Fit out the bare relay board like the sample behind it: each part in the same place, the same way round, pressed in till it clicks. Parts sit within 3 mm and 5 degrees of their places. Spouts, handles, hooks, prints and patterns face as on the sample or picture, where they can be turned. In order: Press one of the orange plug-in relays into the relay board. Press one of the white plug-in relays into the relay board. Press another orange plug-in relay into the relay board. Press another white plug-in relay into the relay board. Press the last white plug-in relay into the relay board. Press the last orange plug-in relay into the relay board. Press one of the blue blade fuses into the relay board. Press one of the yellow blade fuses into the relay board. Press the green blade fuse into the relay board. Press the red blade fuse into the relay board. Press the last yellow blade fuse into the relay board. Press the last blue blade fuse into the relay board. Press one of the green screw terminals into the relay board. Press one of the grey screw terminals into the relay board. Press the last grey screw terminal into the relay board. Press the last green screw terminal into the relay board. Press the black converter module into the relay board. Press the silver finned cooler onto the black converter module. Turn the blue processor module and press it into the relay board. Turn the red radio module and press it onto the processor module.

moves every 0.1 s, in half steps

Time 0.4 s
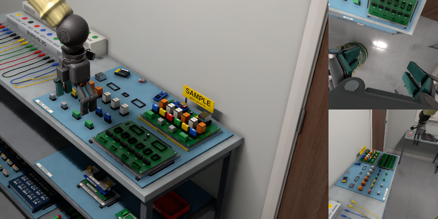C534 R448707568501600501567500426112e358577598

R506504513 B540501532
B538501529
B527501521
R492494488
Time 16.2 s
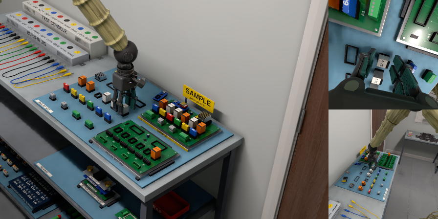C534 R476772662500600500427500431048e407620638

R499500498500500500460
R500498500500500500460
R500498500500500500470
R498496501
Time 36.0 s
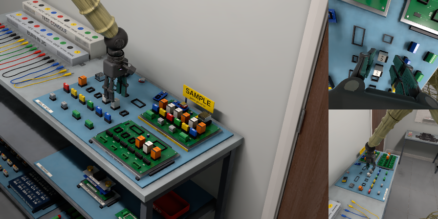C534 R467764672500600500427500431048e399614639

hold
hold
R499516503
R499532503
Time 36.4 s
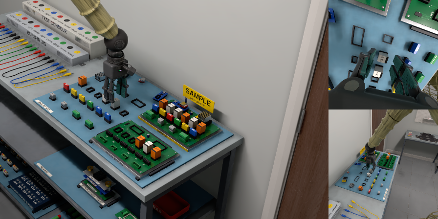C534 R467766672500600500427500431048e400614639

R499536503
R500528500
R499516498
R497508499
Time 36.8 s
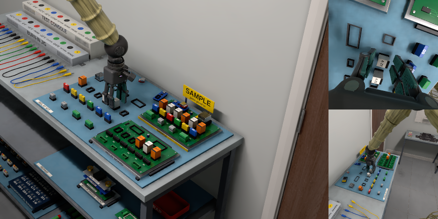C534 R467772672500600500427500431048e402618641

hold
hold
R500500500500500500460
R500500500500500500460
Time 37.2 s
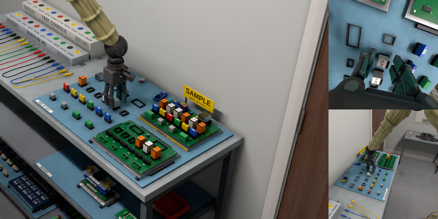C534 R467772672500600500427500431048e402619641

R500500500500500500460
R500500500500500500466
hold
hold
R500496500
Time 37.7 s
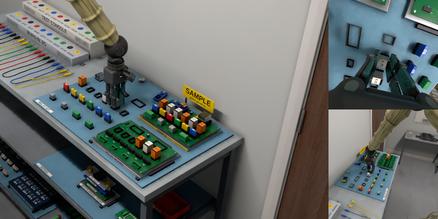C534 R467772672500600500427500431027e403619641

R500478500
R499454498
R500436494
R503430484
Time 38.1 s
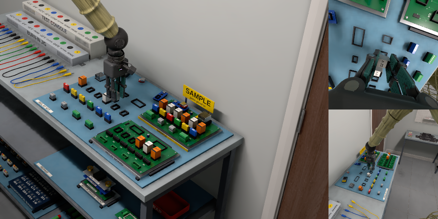C534 R467762671500600500427500431027e399613639

R513446459
R523468431
R532488409
R534496397
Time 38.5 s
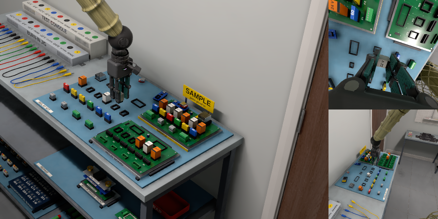C534 R473756655500600500427500431027e401606629

R534500397
R534500397
R534500395
R534498395
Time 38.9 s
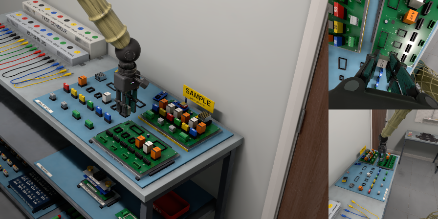C534 R481756633500600501428500431027e410603615

R533502400
R530506409
R523516433
R515522457
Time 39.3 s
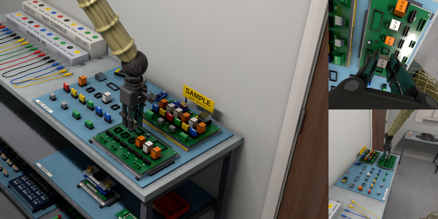C534 R487759615500600501427500431027e417604603

R507524478
R500520494
R498514501
R498506501
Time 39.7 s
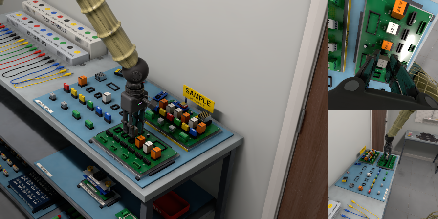C534 R487763614500600500427500431027e420606602

hold
hold
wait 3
R499498503
hold
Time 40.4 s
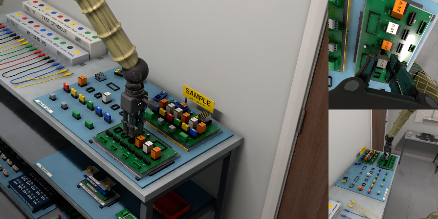C534 R487763614500600500427500431027e420607602

hold
hold
R498512501
R498524501500502500500
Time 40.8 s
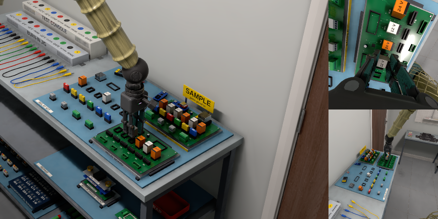C534 R487763614500600500427500431027e420607603

R499522504
R500512506
R496506501
R493508498
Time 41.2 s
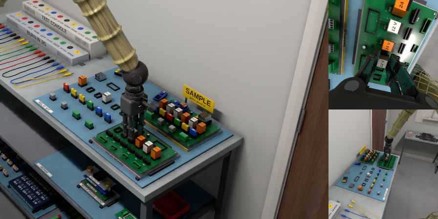C534 R487766614500600500427500432027e421609604

R496508495
R500508494
R503508497
R504510501
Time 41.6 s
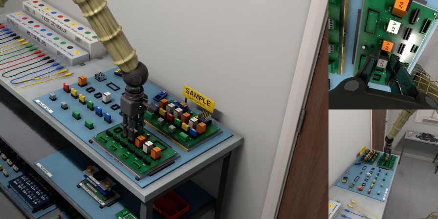C534 R487766614500600501427500432027e422609602

R503518501
R499526503
R498532501
R498540501
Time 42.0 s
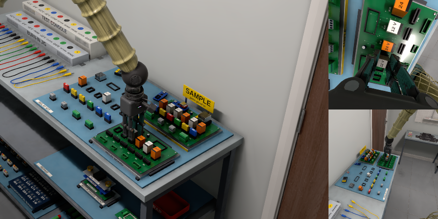C534 R487766614500600500427501432027e422609603

R500546500
R501544502
R499540503
hold
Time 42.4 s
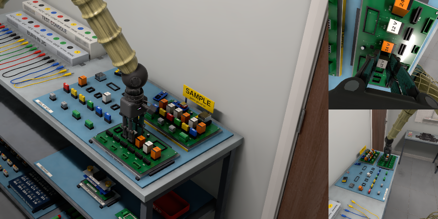C534 R487768614500600500427500432027e423611604

hold
R499518503
R499500503
R499494503
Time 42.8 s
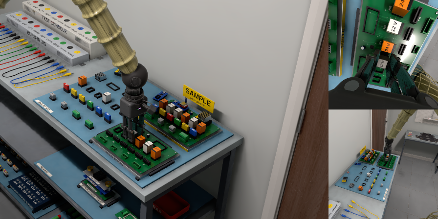C534 R487768614500600500427500432027e422610604

hold
hold
R499494503500500500510
R499494503500500500508
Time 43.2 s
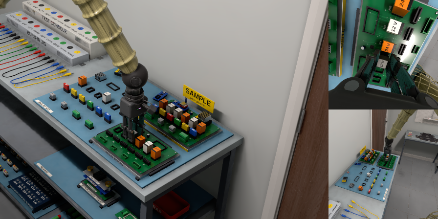C534 R487768614500600500427500432032e422610604

hold
hold
R500490500
R500474500
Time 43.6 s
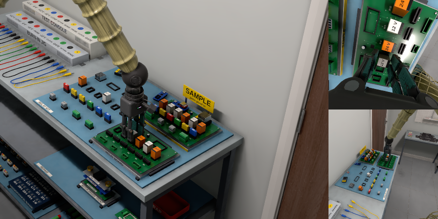C534 R487766614500600500427500432035e421609604

R493464515
R481466538e474478515
R470476567500500500513
R464490591
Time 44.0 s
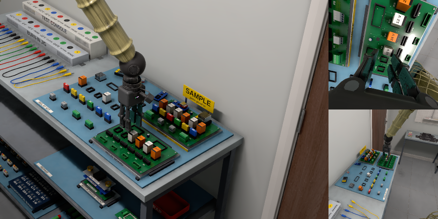C534 R484760622500600500427500432041e416605607

R456498604
R454500607500498500500
R454498605
R454500605
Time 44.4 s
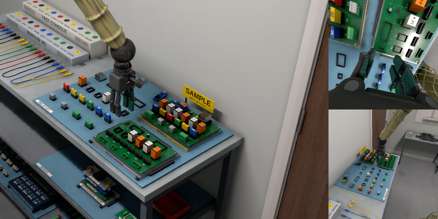C534 R476759641500600500427500431048e407605622

R456500604
R454500607
R456500604
R456502600
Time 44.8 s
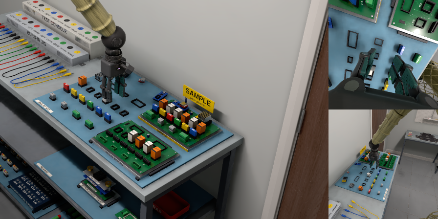C534 R464759666500600500427500431048e396608636

R462506587
R472510567
R483514542
R491518518
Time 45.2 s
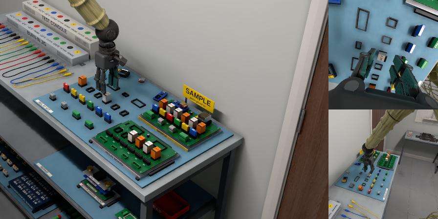C534 R458761681500600500427500431048e390612645

R497518503
R500512500
hold
hold
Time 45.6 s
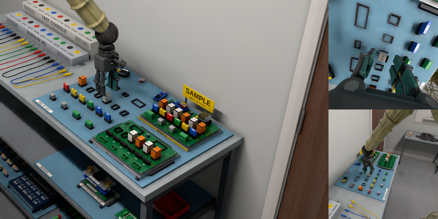C534 R458764682500600500427500431048e391614646

hold
R500500500
hold
R500502500
hold
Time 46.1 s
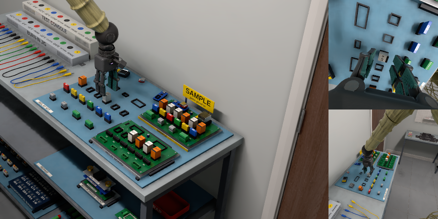C534 R458765682500600500427500431048e391614646

R501500497
hold
hold
R498516501
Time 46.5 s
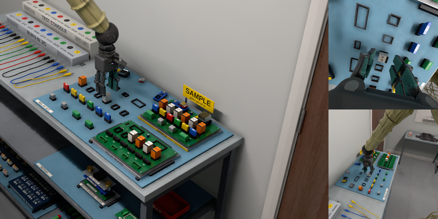C534 R458765682500600500427500431048e392614646

R498530501
R500534500
R500528500
R497518499
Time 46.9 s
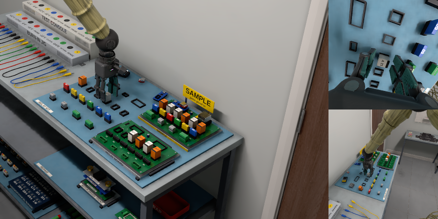C534 R458771682500600500427500431048e394618647

R497508499
R500504500
hold
R500500500500500500460
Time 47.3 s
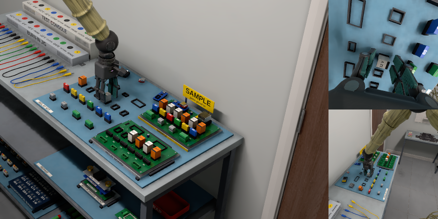C534 R458772682500600500427500431048e395619647

R500498500500500500460
R498498501500500500460
R498500501500500500468
hold
R500500500
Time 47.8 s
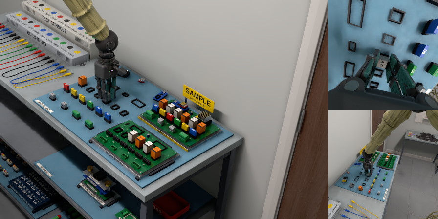C534 R458772682500600500427500431027e395619647

R500488500
R500466500
R501442496
R502428489
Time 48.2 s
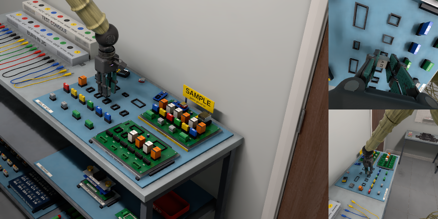C534 R458764681500600500427500431027e392614646

R512438466
R521460440
R532482415
R537494400
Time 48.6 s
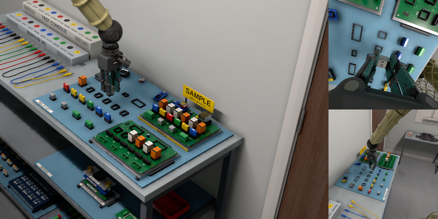C534 R464756667500600500427500431027e393606637

R538498396
R537498394
R537500394
R537500394e544488432
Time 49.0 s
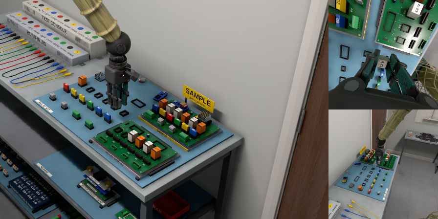C534 R472756644500600500427500431027e403603623

R536500396
R534502397
R530510416
R521520440
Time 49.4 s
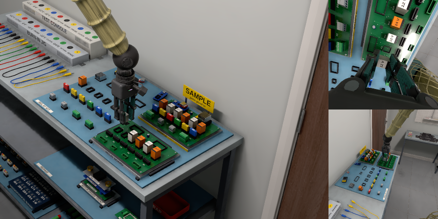C534 R479758624500600501427500431027e412602609

R513524464
R506522485
R499516498
R498510501
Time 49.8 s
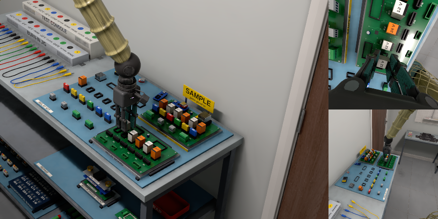C534 R481762621500600500427500431027e416605607

R498504501
hold
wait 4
R498498501
hold
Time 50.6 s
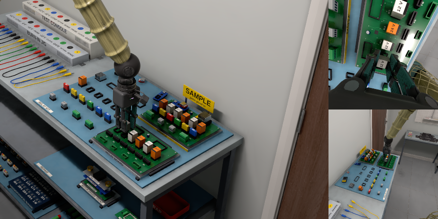C534 R480763621500600500427500431027e416605607

hold
hold
R500512500
R501522502
R501522504
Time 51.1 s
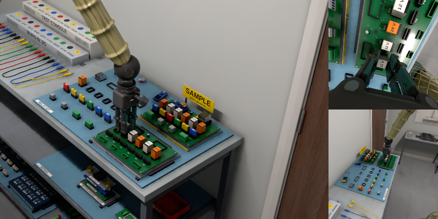C534 R480765621500600500427500431027e417607608

R499512504
R496506501
R493508498
R496508495
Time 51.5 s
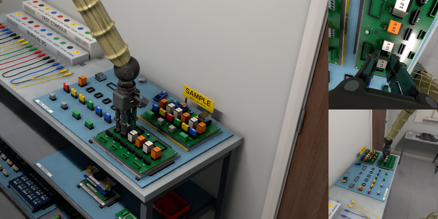C534 R481766621501600500427501431027e418607608

R500508494
R503508497
R504508501
R503516503
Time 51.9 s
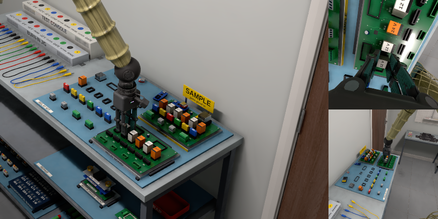C534 R481766621500600500427500431027e418608608

R499524503
R498530501
R498532501
R500534500
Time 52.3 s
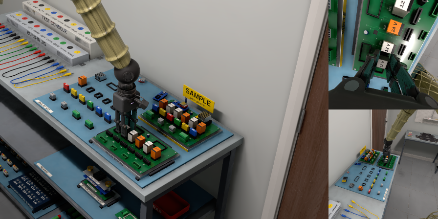C534 R481768621500600500427500431027e419609609

R500540500
hold
hold
R500518500
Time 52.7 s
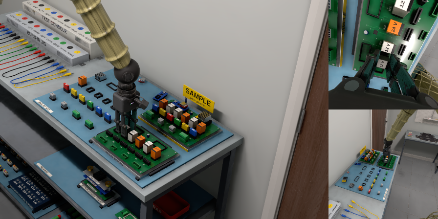C534 R481768621501600500427500431027e419609609

R501500502
R499494503
hold
R499492503
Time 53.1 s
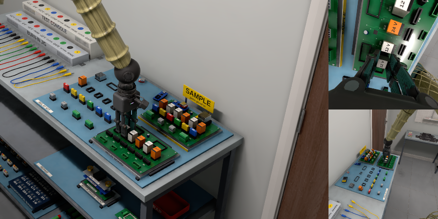C534 R481768621500600500427500431027e418608609

hold
hold
R499492503500500500510
R499492503500500500508
hold
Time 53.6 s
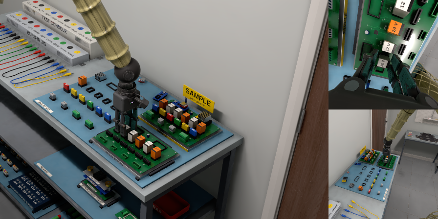C534 R481767621500600500427500431037e418608609

hold
R499500498
R500486500
R497468503
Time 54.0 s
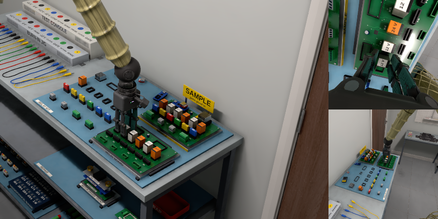C534 R481766621500600500427500431035e417607608

R486464522
R475470545500500500513
R461484571
R452494587
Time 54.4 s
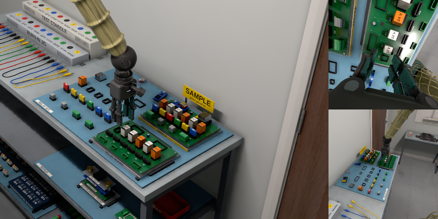C534 R476759630500600500427500431049e410603614

R446500595
R446500595
R446500595
R446500595
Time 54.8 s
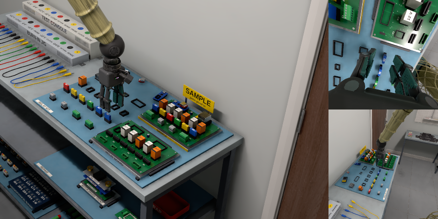C534 R464760650500600499427500431048e400603627

R449500596
R449498596e457508547
R448498594e456508545
R447500592
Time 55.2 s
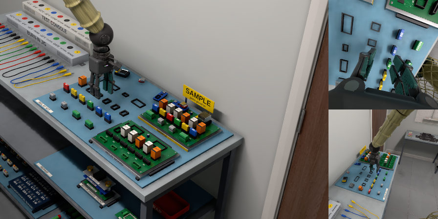C534 R453759670500600499427499431048e390605639

R446500595
R447500597502500499500
R449500596
R450500594
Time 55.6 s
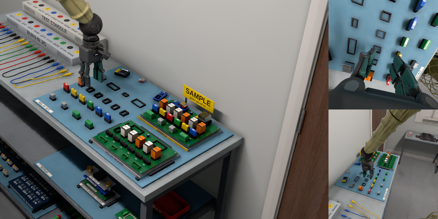C534 R441760691500600500427500431048e378609650

R450502589e473516526
R454504581e494512513
R465508565e506512506
R475514545e503514509
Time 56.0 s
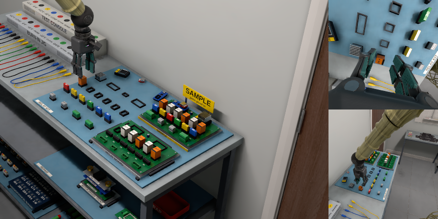C534 R432760708500600500427500431048e374612655

R485518524
R495516510
R500512500
R501508497
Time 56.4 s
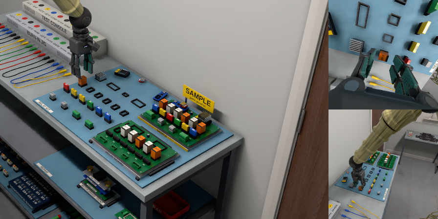C534 R430764711500600500427500431048e374615657

hold
hold
hold
R499516498
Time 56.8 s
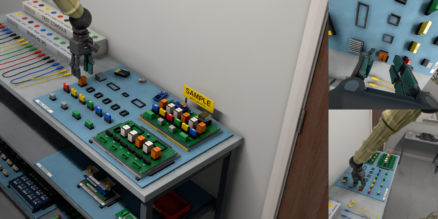C534 R430764711500600500427500431048e375615657

R499530498500498500500
R498534501
R498528501
R499518498
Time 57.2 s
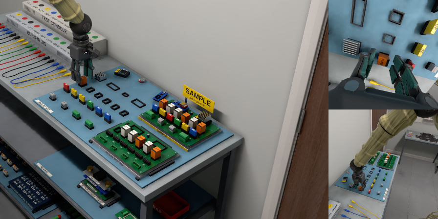C534 R430771711500600500428500431048e377619659

R500508500
R500504500
hold
R500500500500500500460
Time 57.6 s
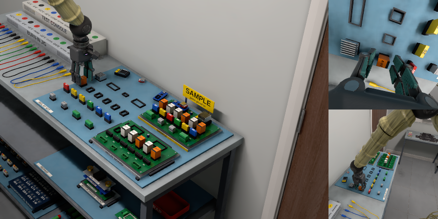C534 R430772711500600500428500431048e377620659

R500498500500500500460
R499498498500500500460
R500500500500500500472
R498496501
